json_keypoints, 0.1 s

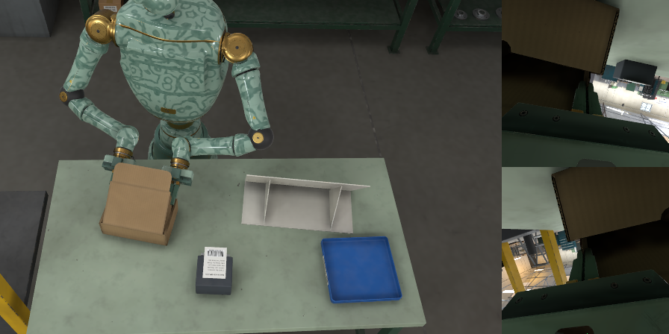R 500 -114 111, 95 -1 -31, 2 100 1, 2. L 501 99 111, 95 -1 -33, 0 100 -2, 2. Base. Camera 1418 434 1699, -58 -4 -81, -17 98 7
{"right": {"points": [386.1, -112.9, 148.1, 499.9, -125.2, 110.4, 500.3, -103.3, 110.7]}, "left": {"points": [387.3, 99.9, 149.7, 500.7, 110.2, 110.4, 500.7, 88.3, 110.7]}, "base": [0.0, 0.0, 0.000]}

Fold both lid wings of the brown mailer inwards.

{"right": {"points": [381.8, -114.1, 129.7, 497.7, -126.4, 99.2, 498.1, -106.2, 99.6]}, "left": {"points": [381.7, 101.0, 131.9, 497.7, 109.8, 101.0, 497.7, 89.9, 101.5]}, "base": [0.0, -0.1, 0.000]}
